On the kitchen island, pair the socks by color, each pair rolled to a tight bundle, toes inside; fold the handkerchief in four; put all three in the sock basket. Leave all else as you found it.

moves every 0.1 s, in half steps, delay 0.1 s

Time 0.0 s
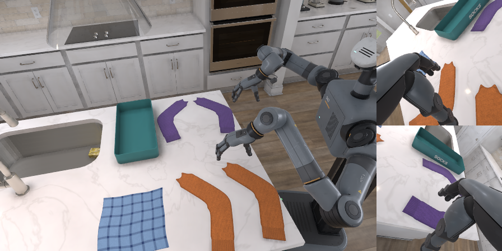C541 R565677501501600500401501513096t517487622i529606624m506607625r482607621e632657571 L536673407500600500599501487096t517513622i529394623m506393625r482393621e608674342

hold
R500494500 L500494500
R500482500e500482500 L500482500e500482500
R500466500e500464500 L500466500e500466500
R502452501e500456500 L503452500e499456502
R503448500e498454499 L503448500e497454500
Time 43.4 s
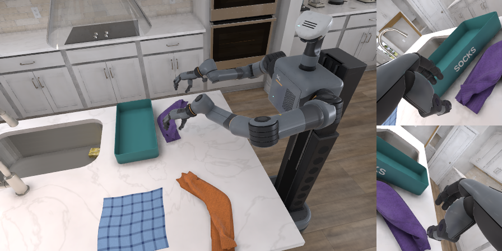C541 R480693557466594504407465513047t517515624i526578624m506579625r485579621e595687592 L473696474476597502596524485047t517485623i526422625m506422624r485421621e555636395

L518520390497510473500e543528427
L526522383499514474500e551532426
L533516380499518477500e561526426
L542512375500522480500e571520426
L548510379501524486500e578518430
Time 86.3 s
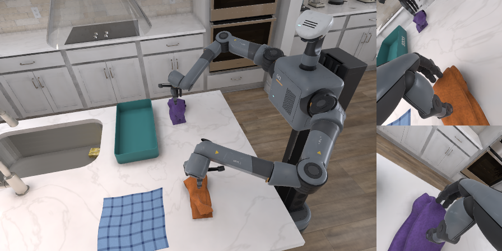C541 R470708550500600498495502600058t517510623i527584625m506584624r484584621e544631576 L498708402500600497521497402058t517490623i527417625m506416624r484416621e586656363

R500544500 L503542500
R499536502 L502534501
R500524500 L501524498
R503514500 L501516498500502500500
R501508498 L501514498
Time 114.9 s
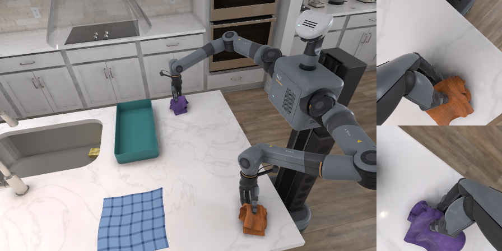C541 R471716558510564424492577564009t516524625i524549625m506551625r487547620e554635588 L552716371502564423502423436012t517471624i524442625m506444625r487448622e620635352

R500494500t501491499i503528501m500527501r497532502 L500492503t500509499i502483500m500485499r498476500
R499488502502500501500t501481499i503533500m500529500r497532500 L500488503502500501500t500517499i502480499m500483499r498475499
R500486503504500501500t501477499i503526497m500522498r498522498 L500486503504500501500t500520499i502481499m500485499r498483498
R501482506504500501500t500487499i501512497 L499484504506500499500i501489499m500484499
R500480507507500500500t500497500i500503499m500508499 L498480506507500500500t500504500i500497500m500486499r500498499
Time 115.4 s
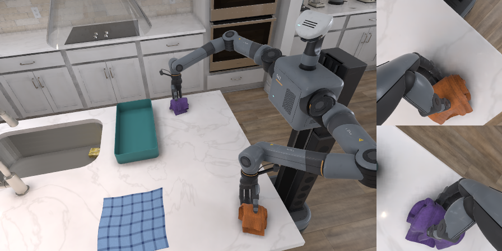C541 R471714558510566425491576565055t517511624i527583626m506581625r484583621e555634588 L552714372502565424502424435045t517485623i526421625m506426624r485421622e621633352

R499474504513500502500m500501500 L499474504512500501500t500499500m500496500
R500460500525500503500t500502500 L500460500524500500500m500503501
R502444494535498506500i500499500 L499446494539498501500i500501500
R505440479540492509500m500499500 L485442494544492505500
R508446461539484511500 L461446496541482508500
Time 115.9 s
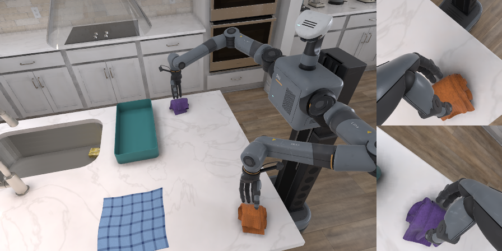C541 R470705559509578439489562578061t517508624i527586625m506586624r484586620e557630589 L552705373502579438502438421054t517488623i527418624m506418625r484419621e627625354

R510458438529468514500 L426456500531466512500
R513472418519454514500 L396470504519452514500
R517480409512448514500 L384478507513446512500
R519480403511446515500 L378480508512444514500
R522480402511444515500e490492490 L380480509511442515500e426538503
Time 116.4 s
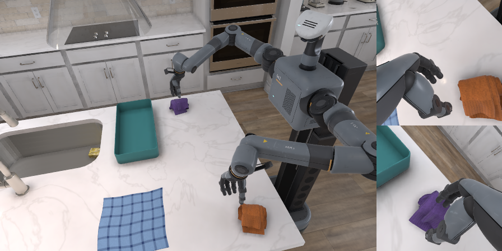C541 R474695542512592464456538581060t517508623i527585625m506586624r484586620e557626588 L531695374508592462536462415053t517488623i527419624m506419625r484419621e619629353

R522482402509444514500e485492487 L381482507510442517500e429530510
R522488402509444514500e482498484 L379490506510442517500e428530514
R521496404511446513500 L378502508511442515500e426532520
R521504404511446513500 L378518508511442515500
R521510404509444514500 L378528508510442517500
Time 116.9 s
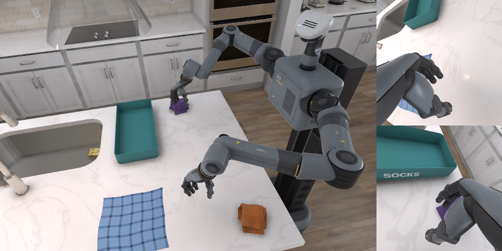C541 R480691517513597481416521550060t517508623i527585625m506586624r484586620e552626584 L499691377512597479579478444053t517488623i527419624m506419625r484419621e598638356

R523512403511444515500e468510472 L381534507510442517500
R525514404509446514500e468508469 L383536509510444517500
R523514408509446514500e469510468 L385536508508444516500
R522516412509448514500 L391540507508446516500
R515510432506460512500 L414544506505458514500
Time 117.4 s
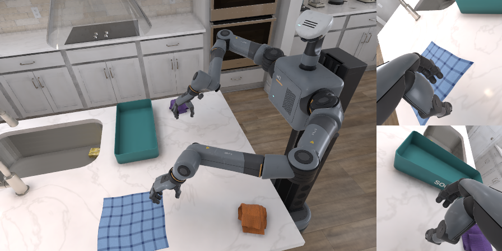C541 R486694491506600496400506502060t517508623i527585625m506586624r484586620e544629576 L466700379507600496599493491053t517488623i527419624m506419625r484419621e577648368

R511506454503474507500 L442552505503472510500
R506502478500488503500 L473554503500486507500
L493558500
R503500500500500500500 L502552497
L501542498
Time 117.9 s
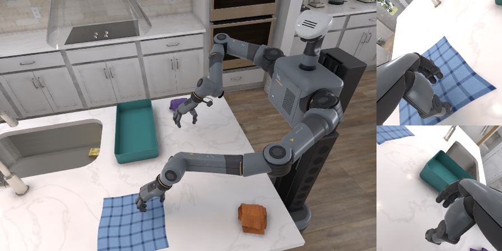C541 R488696480500600500402500480060t517508623i527585625m506586624r484586620e540632571 L452713381500600500599500514053t517488623i527419624m506419625r484419621e566656380

L500530500
L500518500
hold
L503512500t500499501
hold
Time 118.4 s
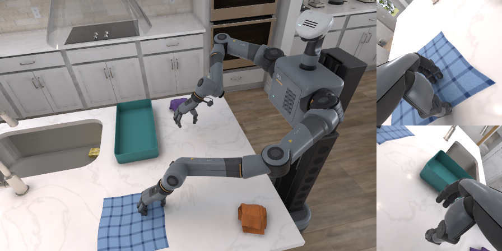C541 R489696480500600500402500480060t517508623i527585625m506586624r484586620e540632571 L452719381499600500599501514053t517488623i527419624m506419624r484419621e566659382

Li500500501
R497500500
hold
L503512500
L501508498
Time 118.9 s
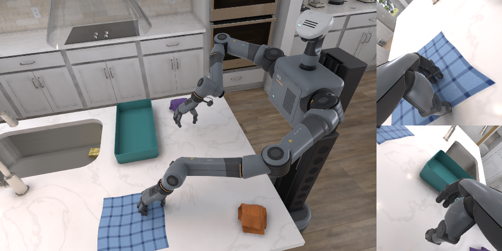C541 R488696480500600500402500480060t517508623i527585625m506586624r484586620e540632571 L452718381499600500599501514052t517487624i527419625m506419625r484419621e566659382

L501506498i500500499
Lt500501500
hold
hold
L508506506
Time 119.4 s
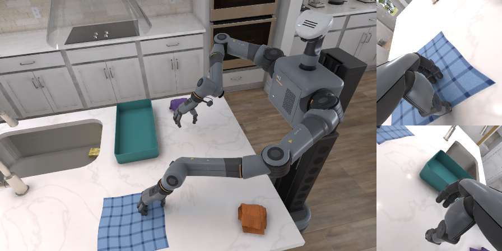C541 R488696480500600500402500480060t517508623i527585625m506586624r484586620e540631571 L452718381499600500599501514052t517487624i527419624m506419625r484419621e566659382

L516506512
L528506520
L539506528t501501499
L552506538
L560506546m500501500e543498457
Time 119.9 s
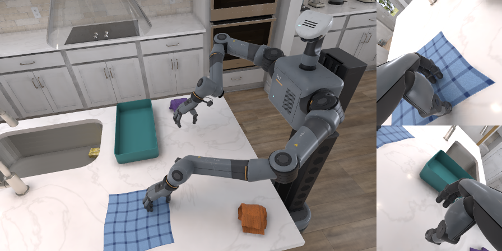C541 R488696480500600500402500480060t517508623i527585625m506586624r484586620e540631571 L459719386499600499599501514052t517487623i527419624m506418625r484419621e571659376

L566504553501498498500
L567504554
L569504555
L569504555t500500501
L572504555
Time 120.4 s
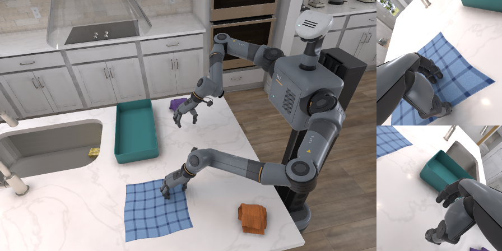C541 R488696480500600500402500480060t517508623i527585625m506586624r484586620e540631571 L476719400499600500599501515053t517488623i527419624m506419624r484419621e582660366

L570504553e527498483
L569504555
L570504556
L570504556
L569504555498498499500
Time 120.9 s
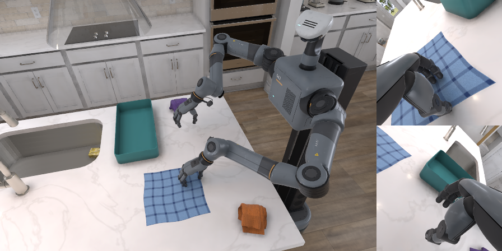C541 R488696480500600500402500480060t517508623i527585625m506586624r484586620e540631571 L494719414500600500599500515052t517487624i527419624m506419624r484419621e590660362

L567504554m500499500
L564504551t500501500e510506497
L555504543
L544504535
L532504524
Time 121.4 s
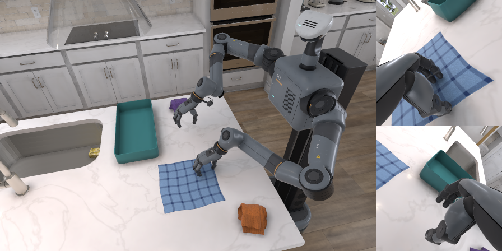C541 R488696480500600500402500480060t517508623i527585625m506586624r484586620e540631571 L510719427500600499599500516052t517487624i527419624m506418624r484419621e594663361

L521504515m500501500
L513504509
hold
hold
hold
L501494498t501506500i500496500m500496500r500496500
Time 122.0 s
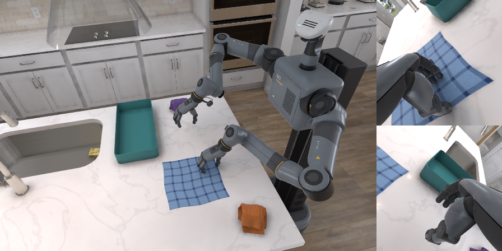C541 R488696480500600500402500480060t517508623i527585625m506586624r484586620e540631571 L514719430500600499599500516052t516487624i527419624m506419624r484419621e594664361

R500500497 L500482497t501507500m500495501
R499500487 L495464486t500504500m500496500
R501500471 L491448471500498500500t499500500
R503500448 L484438447
R503502428e467504439 L477434426t500499500e532440474
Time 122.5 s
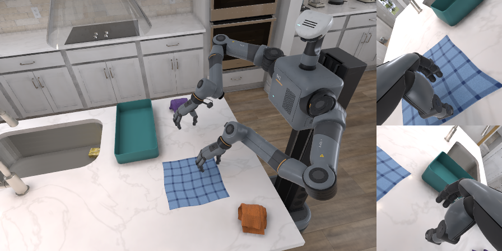C541 R488696476500600500402500480060t517508623i527585625m506586624r484586620e538632569 L513710426500600499599500517061t517492624i527415624m506414625r484415621e595660360

R504504416 L474440414500498500500e535438476
R503508411 L470452409e533446482
R503516408 L469480406500498500500
R504526406 L469506403
R505532412 L471528407500498500500
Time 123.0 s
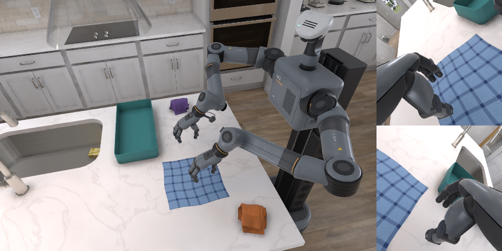C541 R489699452501600501402501480060t517508623i527585625m506586624r484586620e530635549 L505699402500600499598500518061t517492624i527415624m506414624r484415621e604646354

R504538424e491522424 L474538420
R502546452 L485544449500498500500
R501550478 L494548478
R501554496 L498548496
R499552502 L500548503
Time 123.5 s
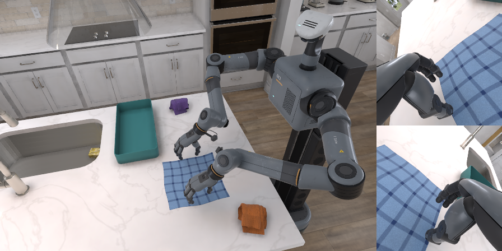C541 R490711438500600501402501480060t517508623i527585625m506586624r484586620e527642532 L500710387501600500598499519061t517492624i527415624m506414624r484415621e606648354

R499542502 L502542501
R500534500 L500532500
R503524500 L501522498
R502514501 L502514501
Re500498497
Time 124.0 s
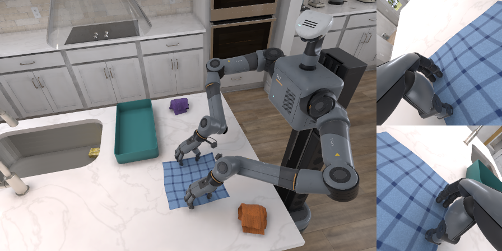C541 R490720438500600500402500480061t517508623i527585625m506586624r484586620e528648531 L500719387500600500598500519061t517492624i527415624m506414624r484415621e606653354

L502506501
Lm500501501
Rm500499501
Rt500503500i500497500m500497500r500497501 Lt500497500i500504501m500503501r500503500
Rt500506500i499495500m500495500r501494501 Lt500495500i499506500m500505500r500505500
Ri499495500 Lm500505500
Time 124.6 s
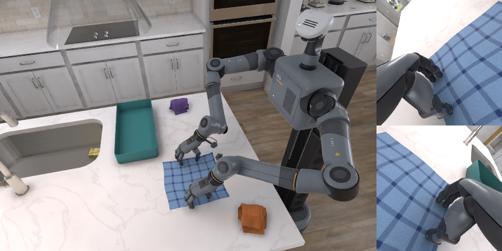C541 R490720438500600500402500480058t517509623i527584625m506584624r484584621e528648531 L500719387499600499598501519058t517491624i527417625m506416625r484417621e606653354

Ri500495500m500495500r500495500 Lt500496500i500505500m500505500r500505500
Rt500505500i500495500m500495500r500495500 Lt500496500i500505500m500505500r500505500
Ri500495500r500495500 Lt500496500i500505500m500505500r500505500
Rt500505500i500495500m500496500r500495500 Lt500496500i500505500m500505500r500505500
Ri500495500m500496500r501494500 Lt500495500i500504500m500505500r500505500
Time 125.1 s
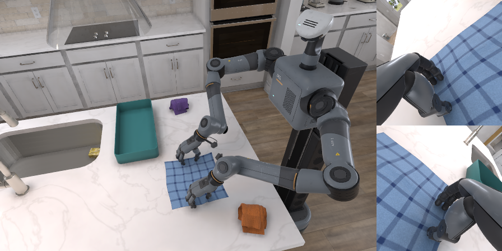C541 R490720438500600500402500480046t517514623i526576625m506577624r485576621e528648531 L500719387500600500598500519046t517486624i526425624m506423624r485424621e606653354

Rt500505500i500495500m500496500r501494500 Lt500495500i500504500m500505500r500505500
Ri500495500m500496500r501494500 Lt500495500i500504500m500505500r500505500
Rt500505500i500495500m500496500r501494500 Lt500495500i500504500m500505500r500505500
Ri500495500m500496500r501494500 Lt500495500i500504500m500505500r500505500
Rt501505500i500495500m500496500r501494500 Lt501495500i500504500m500505500r500505500
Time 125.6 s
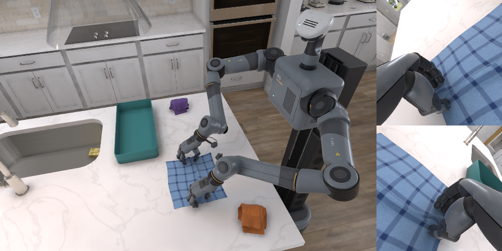C541 R490720438500600500402500480034t516519623i525569625m506570624r486566621e528648531 L500719387500600500598500519034t516481624i526431624m506431624r486432621e606653354

Rt501505500i500495500m500496500r501494499 Lt501494500i500504500m500505500r500505500
Rt500505500i500495500m500496500r501494499 Lt501494500i500504500m500505500r500505500
Rt500505500i500495500m500496500r501494500 Lt500494500i500504500m500505500r500505500
Rt500505500i500495500m500496500 Lt500494500i500504500m500505500r500505500
Rt500506500i499495500m500496500r500495500 Lt500494500i500505500m500505500r500505500
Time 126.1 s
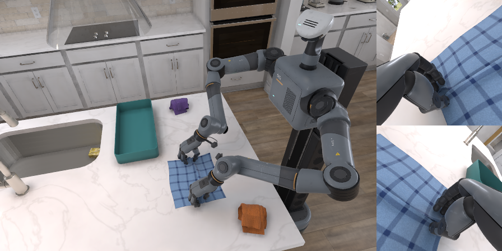C541 R490720438500600500402500480023t516524624i525561625m506564624r487557621e528648531 L500719387500600500598500519020t517475624i525437625m506439625r486440621e606653354

Rt500506500i499494500m500496501r501494500 Lt500494500i500505500m500505500r500505500
Rt500506500i499494500m500496501r500494500 Lt500493500i500505500m500505500r500505500
Rt500506500i499494500m500495500r500494500 Lt500493500i500505500m500505500r500505500
R497506500t500506500i499493499m500494500 Lt500493500i499505500m500505500r500505500
Rt500506500i499493499m500494500 Lt500493500i499506500m500506500r500505500
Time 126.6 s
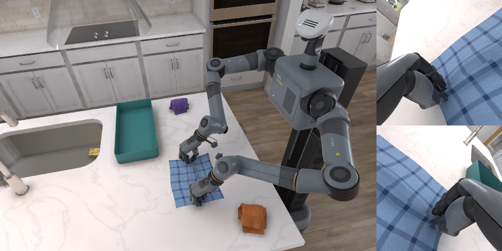C541 R490720438500600500402500480008t517531624i524554625m506557625r487548621e528648531 L500719387500600500598500519005t516467624i524444625m506447625r487448621e606653354

Rt500506500m500495500 Lt501492500i499506500m500506500
Rt500507500m500494500 Lt501496499i499507499m500505499
Rt500504499m500496499 Lt501487496i499507498m500505498r500501500
Rt502517495i499492497m500495498 Lt503473490i499514494m500509495
Rt504530488i499485493m500491495 Lt505461483i498519491m500512493
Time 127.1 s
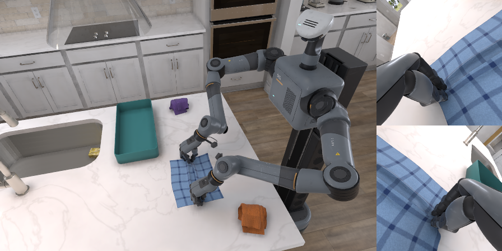C541 R490720438500600500402500480000t516533625i524549624m506551626r487547621e528648530 L500718387500600500598500519000t516466625i524449625m506450626r487452621e606653354

Rt505538482i498480490m500489494 Lt506459481i498521490m500513493
hold
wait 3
R497504500 L500508497
R497502500 L498504499
R498494499 L499498502
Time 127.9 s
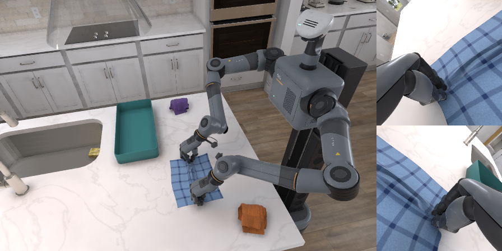C541 R490720438500600500402500480000t516535624i524549625m506551625r487547621e528648530 L500718387500600500598500519000t515464625i524450625m506450626r487452621e606653354

R500484497 L499490504
R499472494 L499476504
R501462496 L499464504
R502458497 L499460504
R502458497e497474498 L499462504
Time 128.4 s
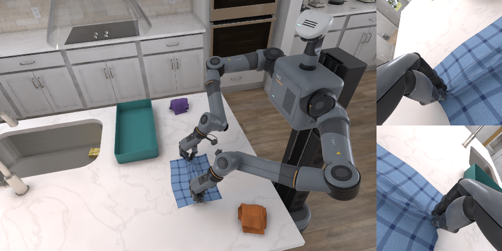C541 R490714437500600500402500480000t516535624i524549625m506551625r487547621e528646530 L500713388500600500598500519000t515464625i524450625m506450626r487452621e606651354

R501468496 L499472504e496484499
R500480497 L498482503
R501488498 L499490502
R502498501
hold
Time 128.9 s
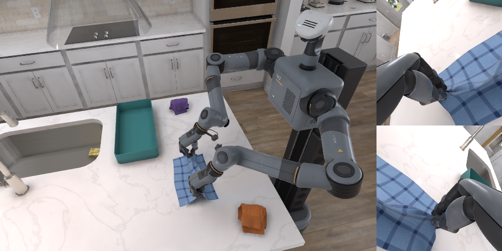C541 R490707436500600500402500480000t516535624i524549625m506551625r487547621e527641530 L500707389500600500598500519000t515464625i524450625m506450626r487452621e605648354

hold
R496490499499500504500 L497490498498500506500
R490476500499500512500 L491476496497500510500
R483456500496500519500 L484458495496500519500
R474442498494500525500 L475442494496500526500
R469432495494500528500 L470432493494500528500
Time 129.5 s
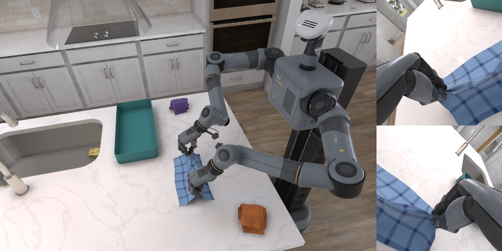C541 R488702436492600499402492480000t516535624i524549625m506551625r487547621e527639531 L497702388492600498598508519000t515464625i524450625m506450626r487452621e607647353

R468430494494500528500 L469430492494500528500
R470440493494500528500e501478498 L470440493496500526500
R475456494495500524500 L472456494495500524500
R482480497496500519500 L481482496495500521500
R487502498497500515500 L487502498497500518500
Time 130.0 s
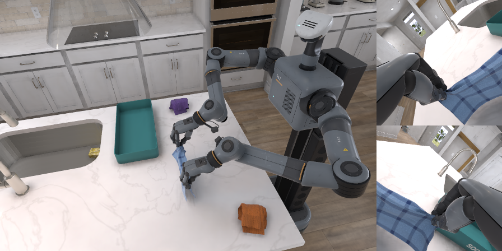C541 R479686434468594494407467481000t516536624i524549625m506551625r487547621e528634532 L489686386468595493593532519000t515464625i524450625m506450626r487452621e608646353

R496520499498500513500 L494518498498500513500
R503526500497500510500 L503526500497500510500e507514500
R518534503497500508500 L519536504498500506500
R531544508499500504500 L531542508499500504500
R542548511500500503500e500522503 L543548509499500504500e517512500
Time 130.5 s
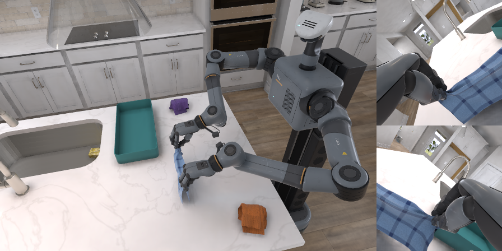C541 R478690434458590492412457482000t516536624i524549625m506551625r487547621e527638532 L488690386458590491588543518000t515464625i524450625m506450626r487452621e611651353

R547550510500500503500e502520501 L547550510e538512495
R550548509e502524501 L552548510
R555546510e502524501 L555546510
R556544511500500497500e502522501 L556544511501500498500
R556542511 L556542511
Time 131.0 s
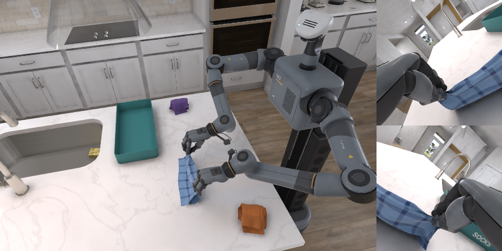C541 R491703437456589492413455482000t516536624i524549625m506551625r487547621e528645532 L501703389456589490587545518000t515464625i524450625m506450626r487452621e620654352

R553538512501500496500 L555536513501502496500
R553534512 L553534512
R550528509502500497500e502518497 L549528511501500496500
R546524509501500496500e502512494 L546522509501500496500
R534516507501500496500 L535516506501500496500
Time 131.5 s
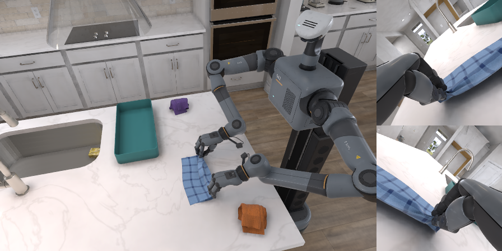C541 R506713440458591492411458482000t516536624i524549625m506551625r487547621e528651532 L515713392458591491589543518000t515464625i524450625m506450626r487452621e629652352

R522510504 L522512504
R510504503 L510506503
hold
hold
hold
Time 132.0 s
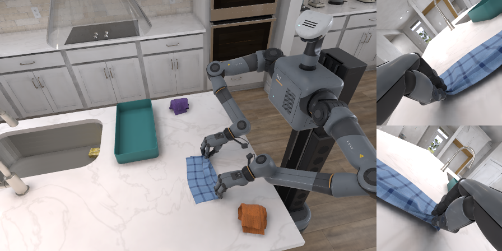C541 R511715441460591492410459482000t516536624i524549625m506551625r487547621e529653532 L521716393460591492590541518000t515463625i524450625m506450626r487452621e631651352

R500500500t505532486i499483492m500492495r500503500 Lt506467486i499514494m500507495r500495502
Rt503512495i500501499m500506498r499514502 Lt502498499i501486503m500482502r498477505
Rt501488500i502523502m500521500r498523501 Lt502536501i504460503m500458502r496456503
Rt501478500i503528500m500525500r498523500 Lt502550498i505448499m500449499r495449497
Rt500476501i503527500m500520500r499514499 Lt501545496i504461496
Rt500487500i501511499m500509500r499509499 L504506501t501533493i502480495m500482496
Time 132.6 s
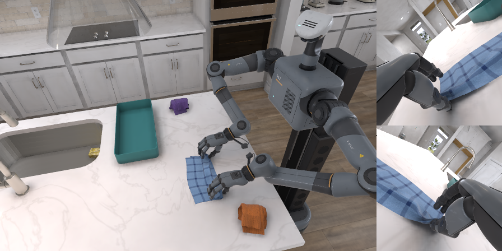C541 R511715441460591492410459482034t517523624i526572626m506574625r485571622e529653532 L520714393459591492589541518069t517490627i528406627m506404628r483403624e631650352

Rm500502500r499506499 Lt501528492
Lt501526491
Lt501524491
Lt501522492
Lt501519492
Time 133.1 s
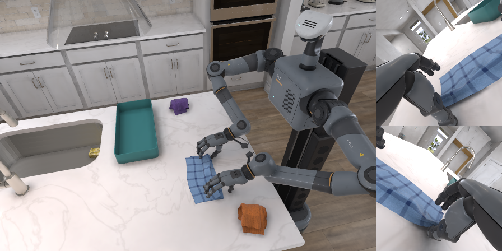C541 R511715441460591492410459482048t517515624i526579625m506578625r485579621e529653532 L520713393460591492590540518096t517512622i529393623m506393625r482393621e631649352

hold
Lt500510495
Lt500506497
Lt500503498
R501498498 L504510498t500501499
R503498500 L506510499t500499500
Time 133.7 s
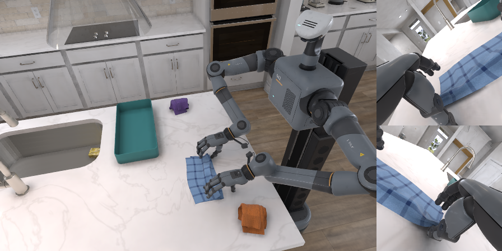C541 R511715441460591492410459482048t517515624i526579625m506578625r485579621e529653532 L521714393461592492590539518096t517522618i529393623m506393625r482393621e631649352

R504498501 L506506499t499498501
R506494502 L510502500t499497501
R512488501 L514496501t499497501
R513476502501500496500 L514484501498500499500t499497501
R513464502503500490500 L510466500501500491500t499496501
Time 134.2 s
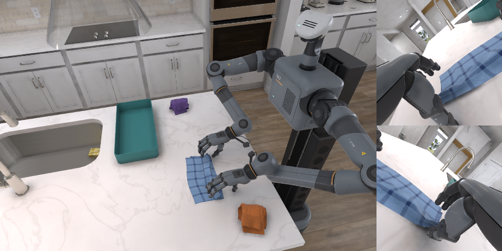C541 R514713441461592492410460482048t517515624i526579625m506578625r485579621e529653532 L524713393461592492590539518096t517517620i529393623m506393625r482393621e632647352

R504454501505498479500e495464516 L503450502504500481500t500497502
R495448496508492471500 L494442501506500472500
R488452489510480470500 L490446500504500474500
R487466481509466477500 L493460500504500481500
R490482476509454487500 L497472500503500490500
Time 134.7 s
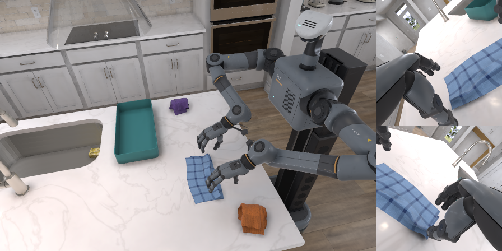C541 R514702440482598496407481470048t517515624i526579625m506578625r485579621e528644537 L524701393480598495596521519096t517514622i529393623m506393625r482393621e630633352

R493492473507448493500 L500480500501500496500
R494496471505446496500e503476517 L501484498
R491498471505444496500 L500484500
R491498471505442496500 L499486502
R491500471505444496500 L500490500
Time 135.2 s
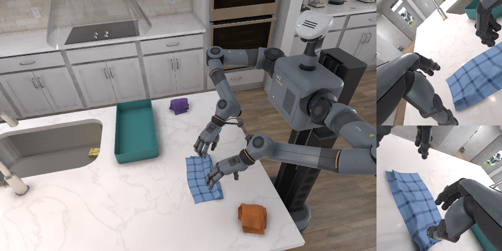C541 R512700432490599496432490427048t517515624i526579625m506578625r485579621e528637542 L524695393483598496597517519096t517513622i529393623m506393625r482393621e630629353

R492504470505444496500 L500492500
R492510470506442495500
R491510471506444495500e499462460
R490508470505444496500
R491510471506446499500
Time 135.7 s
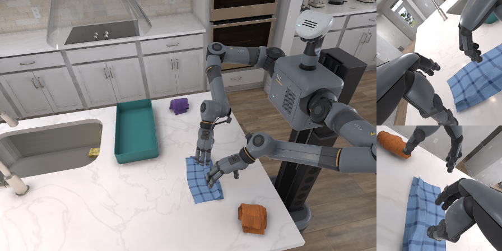C541 R510701424497600497479497402048t517515624i526579625m506578625r485579621e528630536 L524694393483598496597517519096t517513622i529393623m506393625r482393621e631627353

R493510473507448497500
R496508478505456496500
R500506483502466497500
R500504493501480498500
R501500498
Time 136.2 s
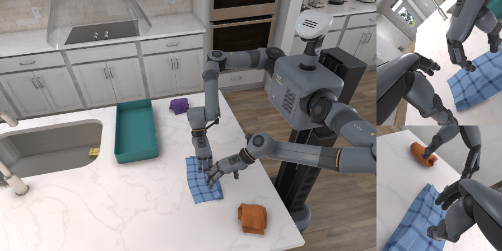C541 R509703418500600500518500402048t517515624i526579625m506578625r485579621e528634524 L524694393483599496597517519096t517513622i529393623m506393625r482393621e631627353

hold
hold
R500500500
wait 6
L501500498
L499500494498500499500
